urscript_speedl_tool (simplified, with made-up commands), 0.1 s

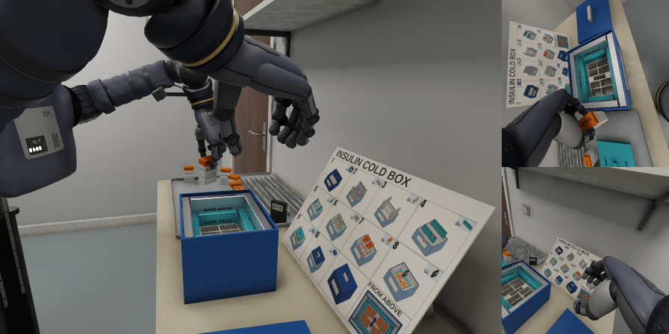R 9 65 363, 2 88 47, 85 -26 46, 44, tips 15 17 124, 21 76 125, 4 76 125, -13 76 121, -27 79 109. L -108 204 778, -14 90 42, -66 -40 63, 12, tips 15 -28 124, 15 -66 126, 7 -44 64, -10 -41 57, -21 -40 52. Base. Camera 435, 0 27 96, 100 -2 0

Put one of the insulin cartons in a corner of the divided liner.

right: speedl(in_tool([0.000, 0.000, 0.000, 0.00, 0.00, 0.00]), a=5)
right: rq_move(140)
right: set_thumb([0.000, 0.000, 0.000])
right: set_index([0.000, 0.000, 0.000])
right: set_middle([0.000, 0.000, 0.000])
right: set_ring([0.000, 0.000, 0.000])
right: set_little([0.000, 0.000, 0.000])
left: speedl(in_tool([0.016, -0.115, -0.040, -0.03, -0.43, 0.63]), a=5)
left: rq_move(255)
left: set_thumb([0.000, 0.000, 0.000])
left: set_index([0.000, 0.000, 0.000])
left: set_middle([0.000, 0.000, 0.000])
left: set_ring([0.000, 0.000, 0.000])
left: set_little([0.000, 0.000, 0.000])
set_base([0.000, 0.000, 0.00])
